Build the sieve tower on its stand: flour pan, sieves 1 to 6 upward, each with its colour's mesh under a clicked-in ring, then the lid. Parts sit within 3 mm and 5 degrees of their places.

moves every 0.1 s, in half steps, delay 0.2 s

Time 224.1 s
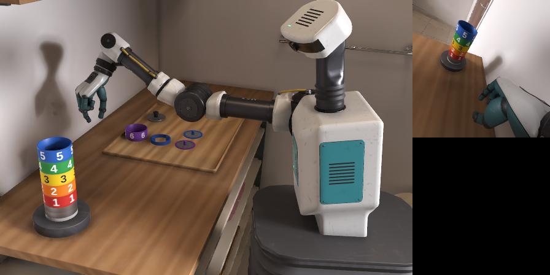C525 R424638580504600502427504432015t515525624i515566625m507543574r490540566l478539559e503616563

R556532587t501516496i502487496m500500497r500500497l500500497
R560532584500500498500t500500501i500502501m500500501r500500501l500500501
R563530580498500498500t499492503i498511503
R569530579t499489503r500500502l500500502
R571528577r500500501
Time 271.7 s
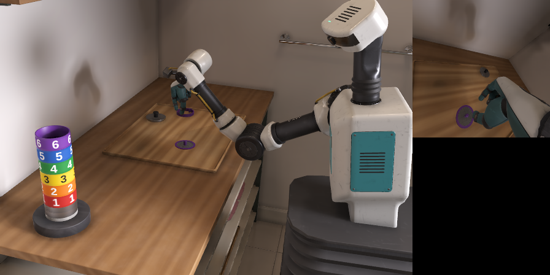C525 R488651625500600500452500588013t515527625i515566625m506543574r490540566l478539560e553658577

R515550508t499497501i499505501m500500501r500500501l500500501
R508534503500502500500l500500501
R504520498t500494502
R502510498
R500504498
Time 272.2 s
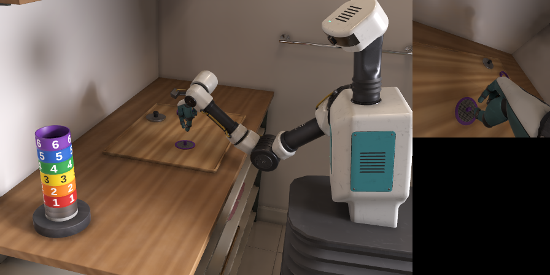C525 R492666628500600500453500588007t515531624i515563625m506543574r490540565l479539559e562665579

hold
hold
hold
R502516498
R502536500
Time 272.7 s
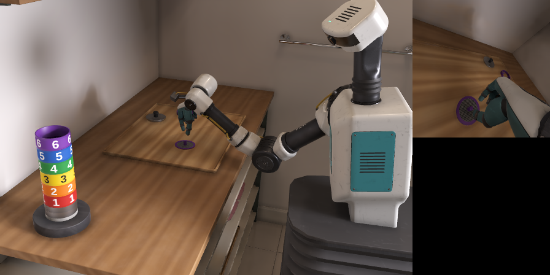C525 R492668628500600500453500588011t515528625i515565625m506544574r490540566l479539560e563666579

R502546500
R500540498t500507500i500496500
R500528496
R502516498i501496500
R502504498t500506499i501495500
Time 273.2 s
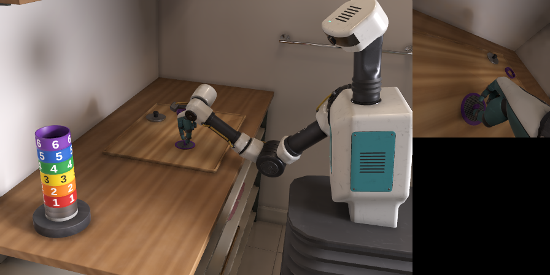C525 R492679629500600500453500588005t515533625i515563625m506543574r490540566l479539560e567670577

hold
Rt500505500
Rt500503499i500496499
Rt501508497i501491497m500500497r500500498l500500498
R500496498t501513495i502486495r500500497l501500497
R502488498t501514495m500500497
R502476498t501514495i502486495m500500497r500500497l501501497
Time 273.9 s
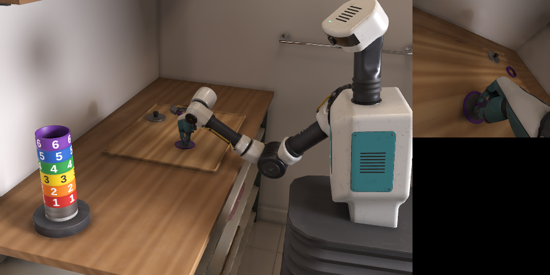C525 R492680629500600500453500588000t515536624i516559625m506544573r490540565l479539559e567670577

R500456498m500500497r500500497
R500442498m500500497l500500498
R502440498m500500497r500500497l500500498
R502438498
R498420498m500500497r500501497l500501498
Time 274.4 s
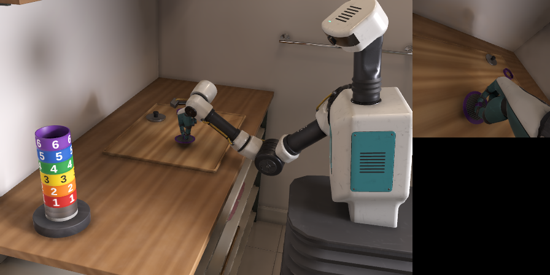C525 R492672629500600500453500588000t515537624i516559625m506544569r490540561l479540555e565668578

R494398497
R492390497m500500497r500501498l500501498
R490388497
R490386497502498500500
R490388497m500501498r499501499l500501499
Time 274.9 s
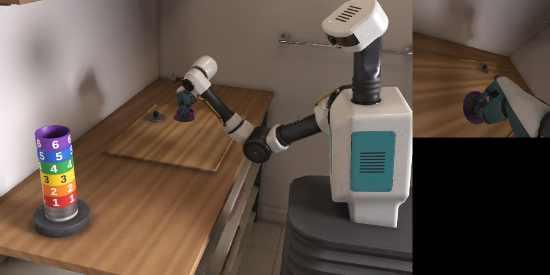C525 R490647629500600500453500588000t515537624i516559625m507544564r490541557l478541552e550652581

R486386496502500502500
R480388498
R466398498
R452412496502500500500
R448448496
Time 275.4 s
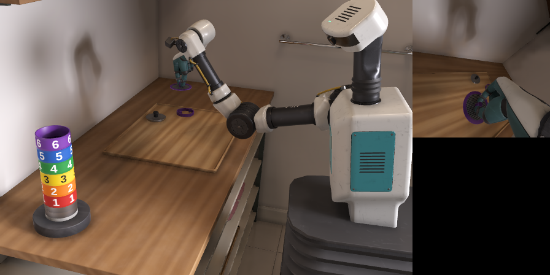C525 R486617629499600501453499588000t515537624i516559625m507545562r490542556l478542551e537628578

R452480494
R470502496502500502500
R486504498
hold
hold
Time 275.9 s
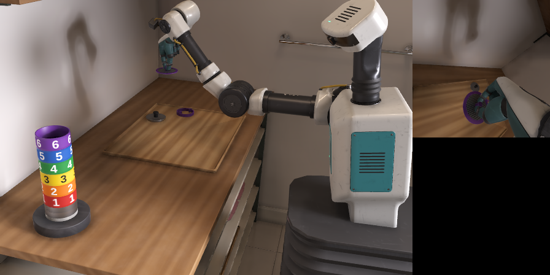C525 R474609629499600502453498588000t515537624i516559625m507545562r490542556l478542551e533617574

hold
B500500503
B500499510
B501497521
B502495533
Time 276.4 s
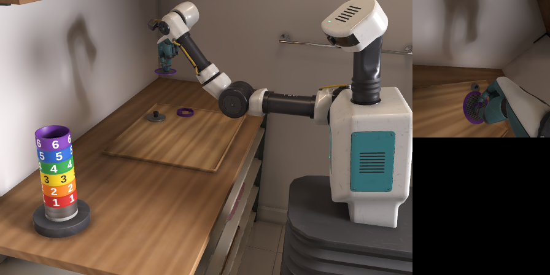C525 R473610628499600502452497588000t515537624i516559625m507545562r490542556l478542551e533617574

B502494544
B502493552
B503492561
B503491567
B503490573
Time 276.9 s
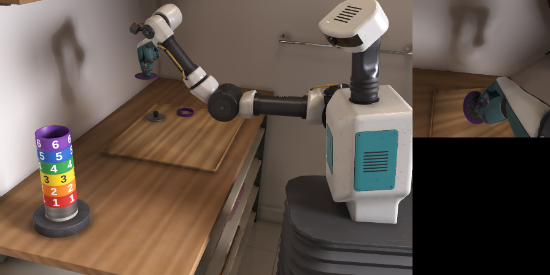C525 R453610608498600502439498579000t515537624i516559625m507545562r490542556l478542551e519617562

B504489576
B504489577
B504490576
B503490575
B503491572
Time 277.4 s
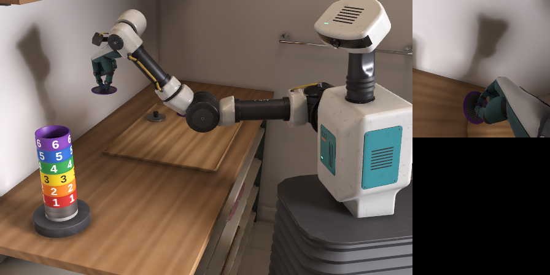C525 R427610565498600501419498559000t515537624i516559625m507545562r490542556l478542551e502617539

B503491567
B503492561
B502493553
B502494543
B502495532
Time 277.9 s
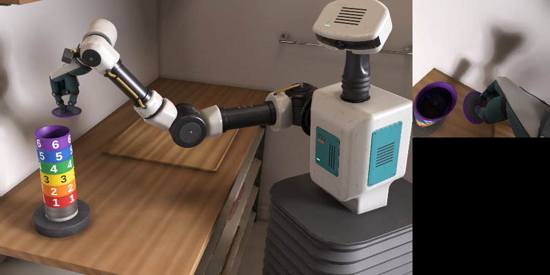C525 R414610520498600501407498536000t515537624i516559625m507545562r490542556l478542551e494617516

B501497521
B500499510
hold
hold
hold
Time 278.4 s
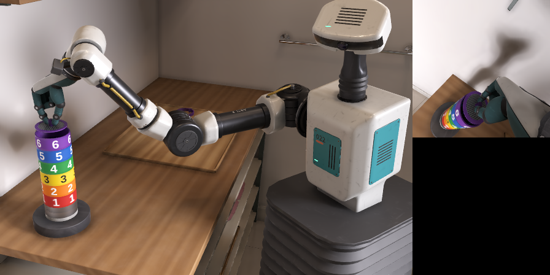C525 R412610504498600501404497528000t515537624i516559625m507545562r490542556l478542551e493617509

hold
hold
hold
hold
hold
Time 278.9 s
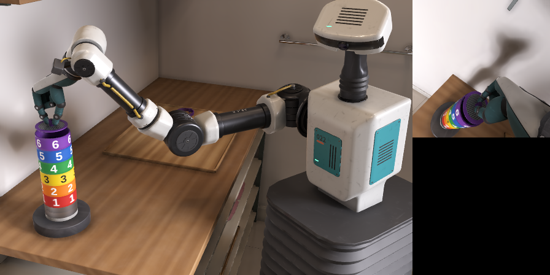C525 R412610505498600501404497528000t515537624i516559625m507545562r490542556l478542551e493617509

hold
R504508500
R504520502
R504520502
R504512502
R504514500
R504518498
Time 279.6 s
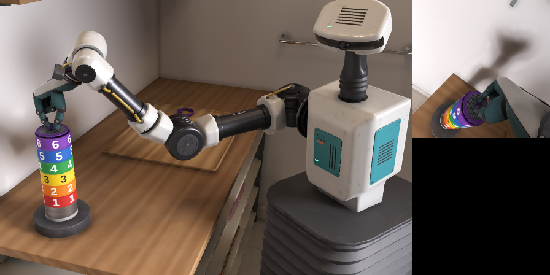C525 R412614505498600501404497528000t515537624i516559625m507545562r490542556l478542551e493621510

R504524498500500498500
R502522500
R502516500
R504508498
R504502498
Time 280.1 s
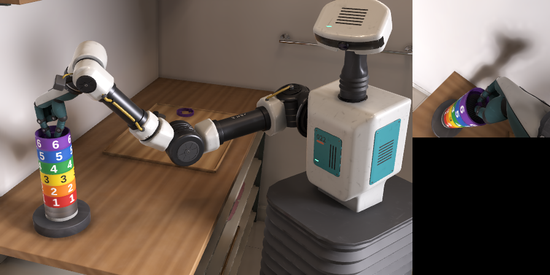C525 R412620505499600501404498528000t515537624i516559625m507545562r490542556l478542551e494626511

R504500498
hold
hold
Rt501510497i502489496r500501500
Rt501503499i501496499
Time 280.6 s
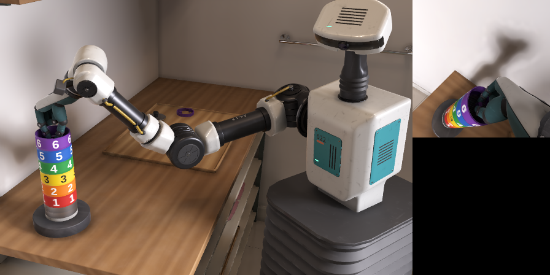C525 R412621505498600501404498528000t515537624i516559625m507545562r490542556l478542551e494627511

R502494498t500499500i500501500r500499500
R502490498t500497500i499503500r500499500
R504480498t500495500i499505500
R504468500t500489500i499510500m500499505r500500503l500498504
R504454500t500491500i500507500m500499504r500499504l500499503
R504448500i500504500m500499508r500499508l501498506
R504462500m500500503l501500503
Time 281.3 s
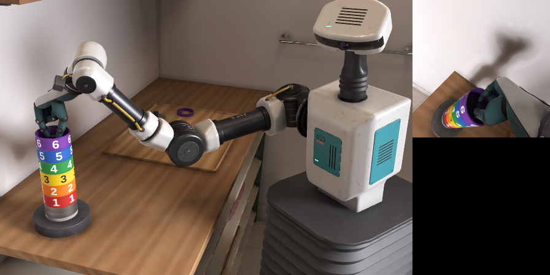C525 R412618505498600501404498528009t515531624i515565625m507545563r490542557l478541551e493624510

Rm500500503l500500503
Rm500500502r500500502l500500502
hold
Rm499500502r500500501
Rm499500502l500500501 B500499495
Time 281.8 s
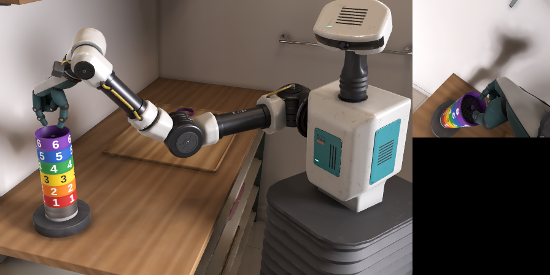C525 R412612505499600501404498528016t515525624i515569625m507544570r490540565l478540558e493618509

Rm500500502 B500496486
R504496500m500500502 B499494475
Rm500500502l501499501 B498491465
B498489456
B498487447
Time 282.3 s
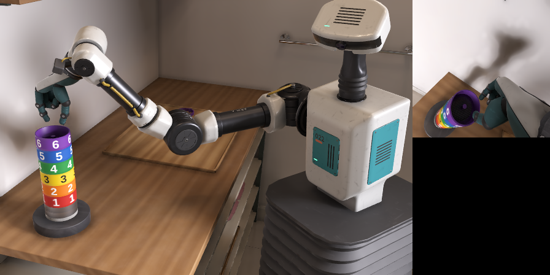C525 R412612517499600501406498533016t515525624i515569625m506543573r490540566l478540559e492619520

B498485440
B497484435
B497482429
R504494498500500502500 B496481424
R504496500 B496481422
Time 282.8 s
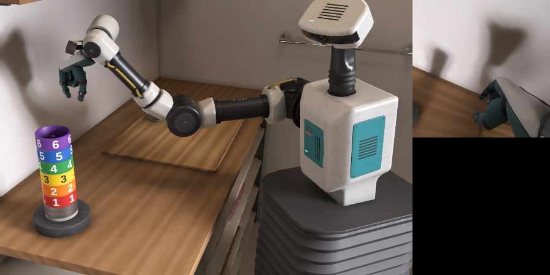C525 R414612561499600501414498551016t515525624i515569625m506543574r490540566l479539560e493619545

B496481421
B496481422
B496481423
B497482426
B497483429
